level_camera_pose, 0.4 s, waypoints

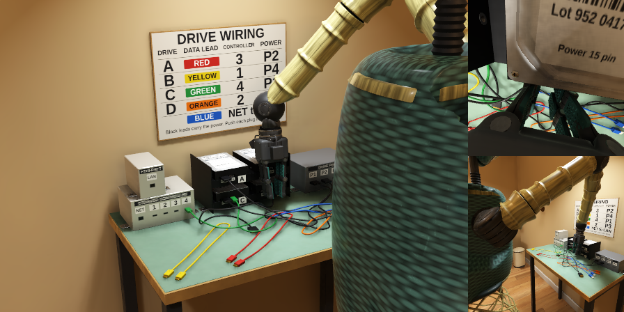R 93 564 1457, 4 99 -12, 94 0 34, 23. Base. Camera 619, -1 30 95, 100 3 0
R523641614504599488594500534023 B500500500

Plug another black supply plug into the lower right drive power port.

R527642612499599489600500490013
